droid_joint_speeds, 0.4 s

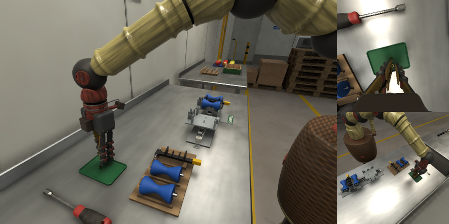R joints -44 69 -9 63 0 57 -58, 604 563 31, 0 1 -100, 98 22 0, 13. Torso joints 276. Base. Camera 155 702 411, 65 -62 -44, -68 -74 3

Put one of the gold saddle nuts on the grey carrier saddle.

[0.00, 0.00, 0.00, 0.00, 0.00, 0.01, 0.00, 0.86, 0.000, 0.000, 0.000, 0.000]
